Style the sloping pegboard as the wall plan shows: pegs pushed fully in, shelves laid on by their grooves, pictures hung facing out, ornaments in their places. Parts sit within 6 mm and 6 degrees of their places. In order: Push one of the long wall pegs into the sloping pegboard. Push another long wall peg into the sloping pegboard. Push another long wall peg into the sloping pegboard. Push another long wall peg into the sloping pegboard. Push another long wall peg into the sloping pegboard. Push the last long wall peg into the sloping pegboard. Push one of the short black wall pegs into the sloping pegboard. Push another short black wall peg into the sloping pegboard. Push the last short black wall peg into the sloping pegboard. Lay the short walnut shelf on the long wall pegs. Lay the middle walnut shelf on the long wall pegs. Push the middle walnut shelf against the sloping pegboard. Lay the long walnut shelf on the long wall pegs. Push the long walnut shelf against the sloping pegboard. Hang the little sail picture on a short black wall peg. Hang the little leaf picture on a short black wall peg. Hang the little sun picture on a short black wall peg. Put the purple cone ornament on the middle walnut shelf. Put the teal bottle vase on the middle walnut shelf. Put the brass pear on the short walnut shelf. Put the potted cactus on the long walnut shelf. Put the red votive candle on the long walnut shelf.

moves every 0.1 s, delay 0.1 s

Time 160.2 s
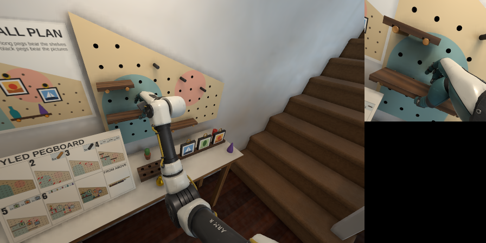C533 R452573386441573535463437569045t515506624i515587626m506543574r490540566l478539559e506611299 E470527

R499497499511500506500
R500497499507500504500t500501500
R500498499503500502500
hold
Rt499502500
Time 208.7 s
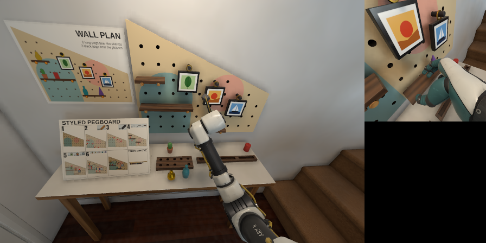C533 R534594397464568564587501549054t515512624i524581625m506582626r490540566l479539560e552617300 E470527

B490482529
B493489518
B497495508
hold
hold
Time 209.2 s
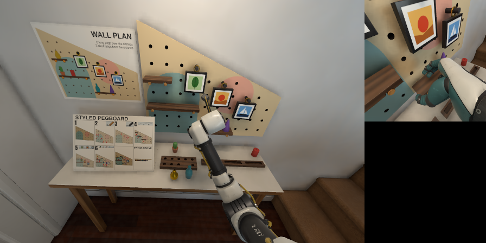C533 R534594397464568564587501549054t515512624i524581625m506582626r490540566l479539560e552617300 E470527

hold
hold
hold
hold
hold
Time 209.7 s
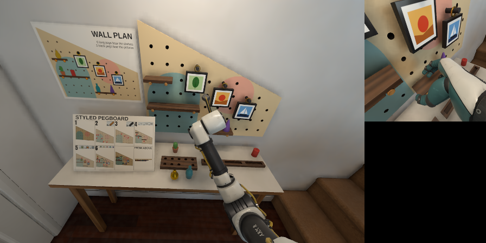C533 R534594397464568564587501549054t515512624i524581625m506582626r490540566l479539560e553617299 E470527

E498500
E484501
E463502
E447503
E452503
hold
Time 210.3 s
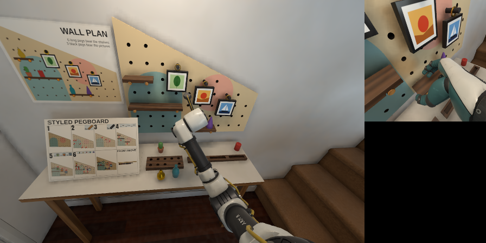C533 R503594401453568557577501563054t515512624i524581625m506582626r490540566l479539560e539617308 E460528

hold
hold
hold
hold
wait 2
R499505491500499500500
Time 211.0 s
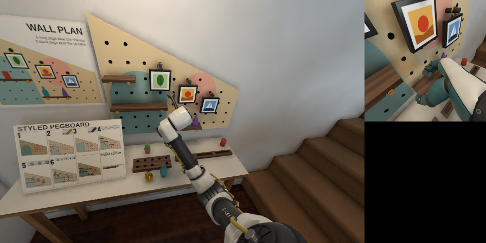C533 R495594401450568554574501567054t515512624i524581625m506582626r490540566l479539560e535617310 E457528

R499512483500498500500
R499520473500497499500
R498527466500496499500
R498532461500495500500
R499534459499494500500
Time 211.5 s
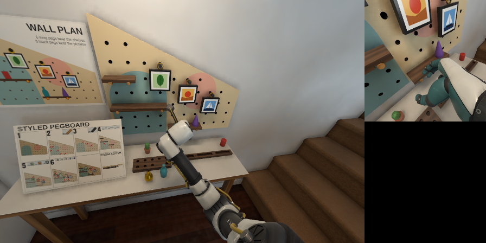C533 R494609384447568551569500572054t515512624i524581625m506582626r490540566l479539560e543626297 E457528

R500536458499494500500
R500536459499494500500
R499538460500493500500
R499539463500492500500
R498538468500493501500
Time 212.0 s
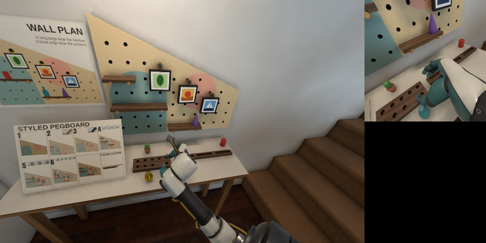C533 R494628366442569544561501579054t515512624i524581625m506582626r490540566l479539560e554634272 E457528

R498534473500493501500
R497527482501494501500
R497518490502496501500
R497509495
R498502498500499500500
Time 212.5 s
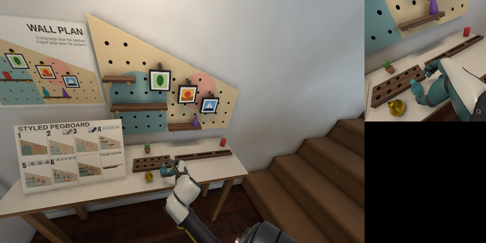C532 R492641357437567540554500584054t515512624i524581625m506582626r490540566l479539560e557635257 E457528

hold
hold
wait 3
R499499500
hold
hold
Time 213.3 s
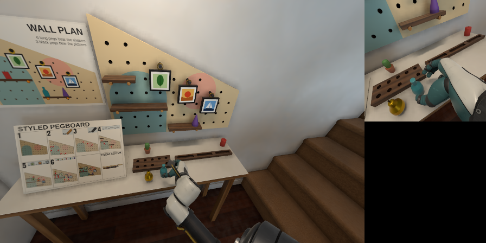C532 R492641357437567540554500584054t515512624i524581625m506582626r490540566l479539560e557635258 E457528

hold
R495506502
R491513504
R488517505
R488517506501500500500
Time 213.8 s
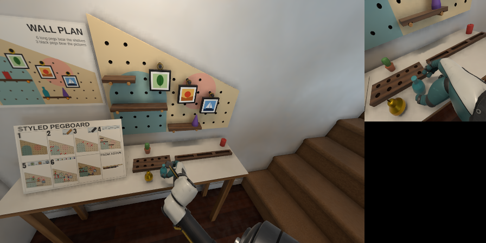C532 R489646359437567540554500584054t515512624i524581625m506582626r490540566l479539560e552636257 E457528

R490514505
R493511504
R496506502
hold
hold
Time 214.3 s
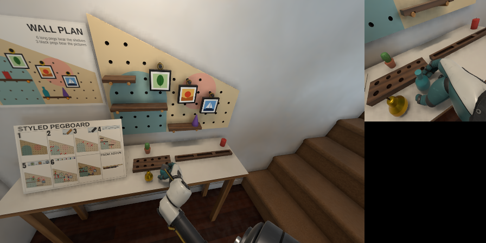C532 R486652361437567540554500584054t515512624i524581625m506582626r490540566l479539560e548637257 E457528

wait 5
Rt500512500i500488500m500488500
hold
Rt500511500i500488500m500487500
Rt500499500m500494500
Rt501504499i499498500m500498499l500500499
Rt501513497i499497499m500496497r500500497l501501498
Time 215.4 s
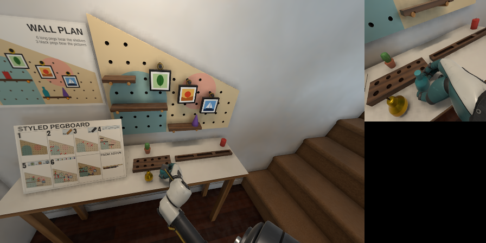C532 R486651361437567540554500584035t515519625i524569626m506570626r490540566l479539560e548637257 E457528

Rt502522495i499494498m500493497l501500497
Ri499492498m500491497r500500497l501501497
R500493499t502520495i499489497m500489496r500500497
R500483499r500500497l501500498
R501472503500502500500r500500497l500500498
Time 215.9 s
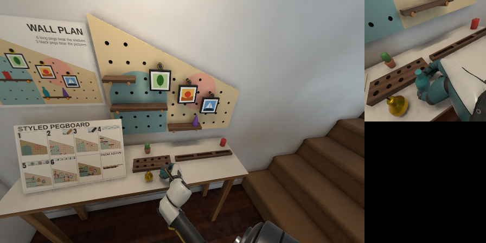C533 R486650361437567540554500584032t515523624i524570625m506570625r490540562l479540556e548637257 E457528

R502465511500506500500i498490498m500489497r500500497l500500498
R503458521501510500500
R505454530502512500500t501520495r500501497l500501498
R507451536502513500500
R509451538502514500500
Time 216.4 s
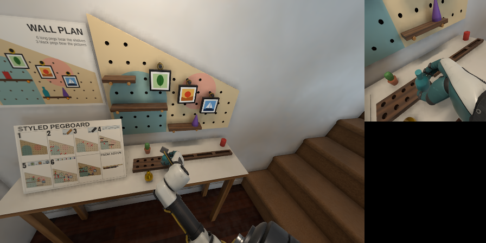C533 R489630372444566550566499575032t515522624i524570625m507570625r490541558l479540553e541636275 E457528

R510450538501514500500r500501499l500501499
R510449538501514500500
R510452537501513500500
R510457537500513500500t502520495r499501499l500500499
R508469533498512500500
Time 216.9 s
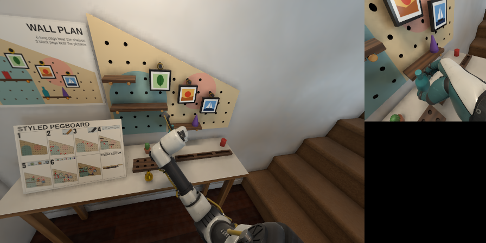C533 R495605394458565563582498557032t515522624i524570625m507570626r490542557l478542552e529625301 E457528

R504485526497510500500
R501496516498506500500
R500499506
hold
hold
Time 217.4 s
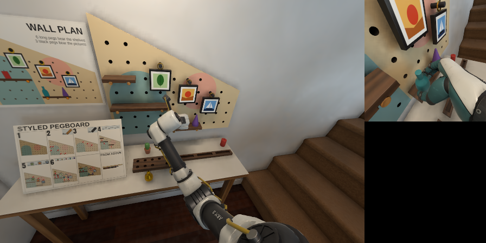C533 R497600404465567565588500547032t515522624i524570625m507570626r490542556l478541551e524619307 E457528

hold
R498501506500501499500
R496504513501501498500
R495505514
R497506510501500499500
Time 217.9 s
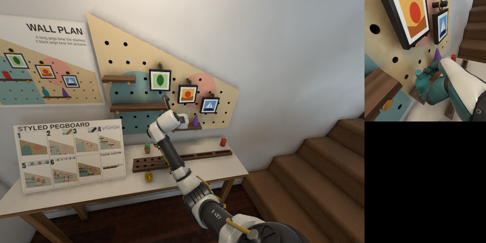C533 R496602408467567566589498546032t515522624i524570625m507570626r490542556l478541551e521618308 E457528

R499505505
R499505501
R499502499500500500500
hold
R500498499
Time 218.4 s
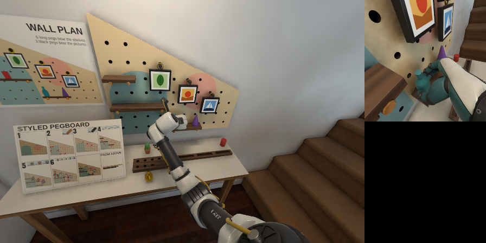C533 R495605410467567567589498546032t515522624i524570625m507570626r490542556l478541551e521618308 E457528

hold
Rt501515497i499492499m499492498
R500498498t500505499i500497499m500497499
Rt500499500i500501500m500501500
Rt500497500i500503500m501503500
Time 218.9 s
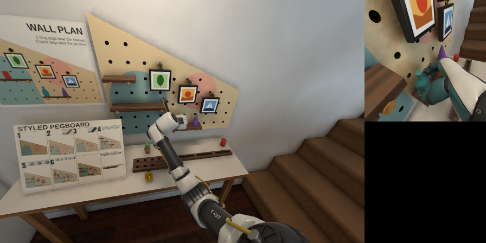C533 R495605410467567567589498546034t514521624i524570625m506571626r490542556l478541551e521618308 E457528

Rt500496500i500505500m500505500
Rt500489500i500512500m500513500r500500503l501499504
Rt500491500i500510500m500510500r500499504l500499503
Rt501495500m500505500r500498507l501498506
Ri500501500r500500504l500499503
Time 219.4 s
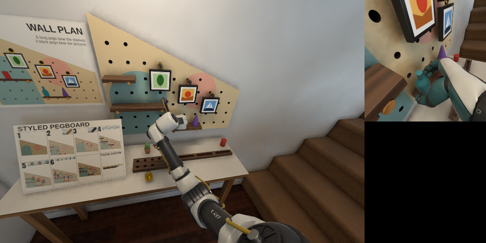C533 R495605410467567566589498546056t515511624i524582626m507583626r490541560l478540555e521618308 E457528

Rr500500503l500500503
R501497497m500500499r500500502l500500502
R504494491r500500502
R508491483r500500502
R511490478l501500501
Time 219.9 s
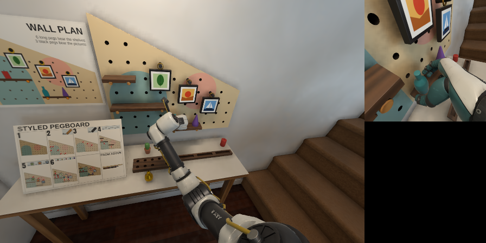C533 R497603407467567566589498546056t515511624i524582626m507582625r490541565l478539558e523619307 E457528

R511490477500499500500r500499501
R505498477500494499500
R497507476500488498500
R489519470500483499500
R483528464499480500500
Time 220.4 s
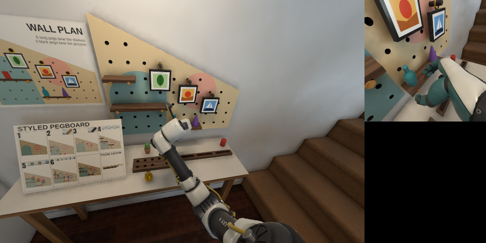C533 R497606394458568561580496559056t515511624i524582626m507582625r490540566l479539559e534625300 E457528

R480533460498479500500
R479533459498479500500
R480534459499480500500
R481533460499480501500
R482534460498480502500
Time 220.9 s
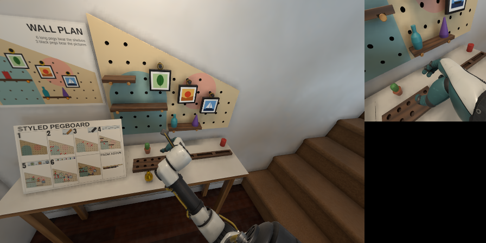C533 R486625372439569539553498585056t515511624i524582626m507582625r490540566l479539559e546634278 E457528

R482533460498480502500
R483532463499480502500
R485529468500482502500
R488523479500485502500
R491516489501489501500
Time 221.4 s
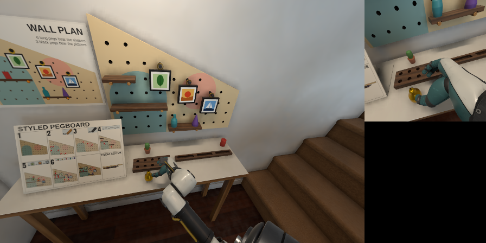C532 R477641354428567516522501597056t515511624i524582626m507582625r490540566l479539559e553636262 E457528

R495508496
hold
R499498499
hold
R499500499i500501500
R494506500
R489512501500499500500
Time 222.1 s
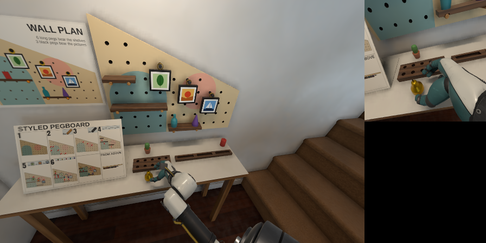C532 R475644353427567513518500598056t515511624i524583626m507582625r490540566l479539559e552636261 E457528

R486516502
R486517502
R488514501
R491511501
R495505500500500501500
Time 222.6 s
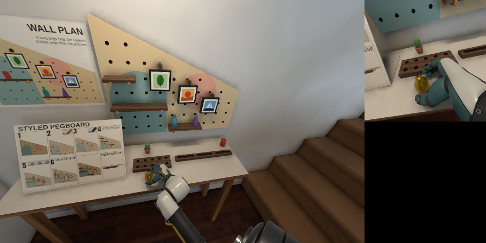C533 R469653354427567512517500599056t515511624i524583626m507582625r490540566l479539559e543638258 E457528

R498501499
R500499499
hold
Rt500506500i500494500m500494500
Rt500512500i500488500m500488500
Rt500512500i500488500m500488500
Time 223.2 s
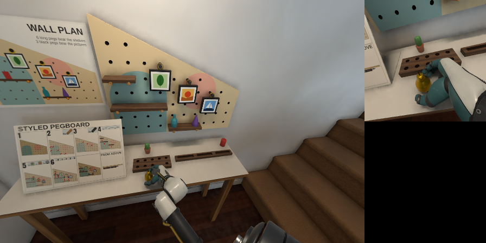C532 R468654355426567512517500599045t515516624i524577626m507577625r490540566l479539559e543638258 E457528

Rt500510500i500494500m500494500
Rt500499500m499500500
Rt500507499i499495499m499497499r500500499
Rt501514497i499491498m500493498r500500497l500500497
Rt501520495i498489497m500490497
R500497499r500500497l501500497
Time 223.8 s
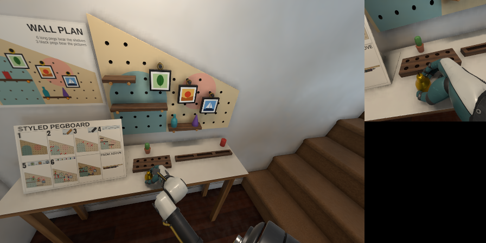C533 R468654355426567512517500599036t516521625i524571626m506572625r490540564l479539558e543638258 E457528

R500488499t501521495i498488498m500490497r500500497l501501498
R499477500l501501498
R497466502500502499500r500500497l500500498
R495458505499504499500l500500498
R492448511499505499500t503521495i499489497r500501497l500500498
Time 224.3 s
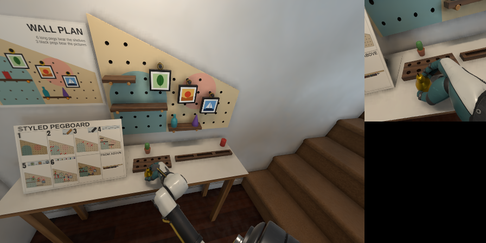C533 R467644355427567514519501598034t514521624i524570626m506571625r490540560l479540554e539638262 E457528

R489442515499505499500
R487439516499506500500r500501498l500501498
R486440515499506500500
R485439514499507500500
R485438513500507500500r500501499l500501499
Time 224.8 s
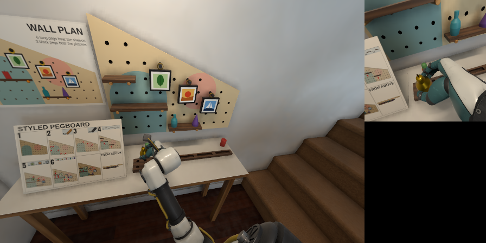C533 R461614364429568520529503596034t515521624i524570626m506571625r490541557l478541551e515633280 E457528

R486437512500507500500
R487438510500507500500
R486436509500507501500
R486437508500507501500
R486436507500508501500
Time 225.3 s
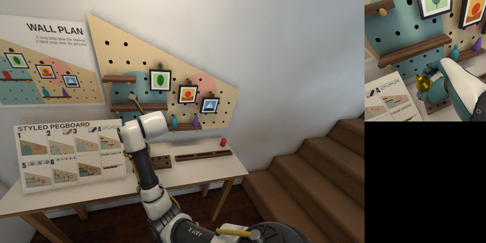C533 R453578371432567529543504590034t515521624i524570626m506571625r490542556l478542551e489614295 E457528

R486436506500509500500
R485438506501509500500
R483437508501510500500
R481439512502511500500
R479444516502512500500
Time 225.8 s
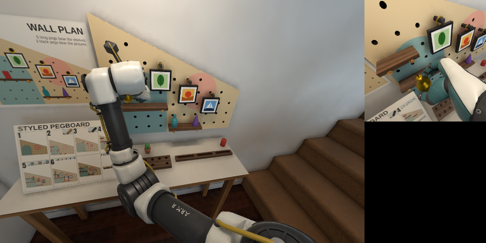C533 R445545377439567542558503581034t515521624i524570626m506571625r490542556l478542551e471584303 E457528

R479456522502512499500
R480471526502512499500
R485487524502510499500
R491497517501507499500
R496500507501504500500
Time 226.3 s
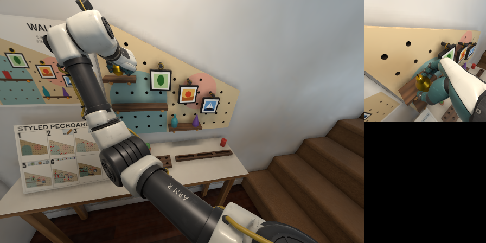C533 R437532389449567553572500569034t515521624i524570626m506571625r490542556l478542551e468564306 E457528

R499499501
hold
Rt504521494r499501500
hold
R499500503499500502500
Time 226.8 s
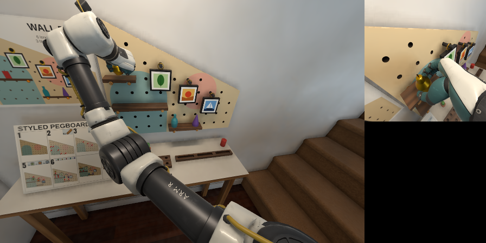C533 R436533391450567555574500567034t515521624i524570626m506571625r490542556l478542550e468565306 E457528

R498502508498500505500
R498503511498499506500
R498503511498499506500
R499504508498500504500
R499504505
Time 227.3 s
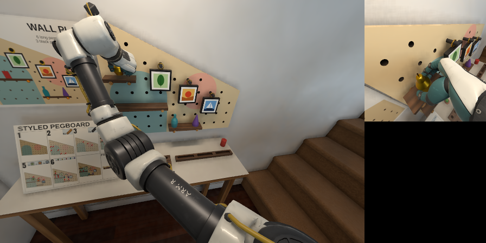C533 R435535397444564552573509568034t516521624i524571626m506571625r489543556l478542550e471563309 E457528

R499504501
R499504499t501520495
hold
hold
R500499498t501515497i499491498m500493498
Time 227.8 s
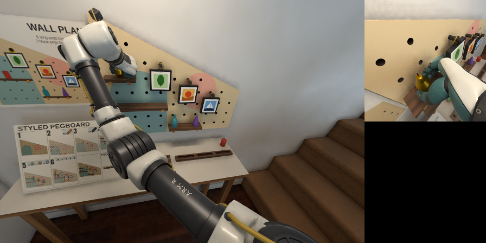C533 R435537398444564552573509568034t516521624i524571626m506571625r489543556l478542550e471565310 E457528

Rt501505499i500497499m500497499
Rt500499500i500501500m500501500
Rt500497500i500504500m500503500
Rt500496500i500505500m500505500
Rt500489500i499513500m500511500r500500503l501498504
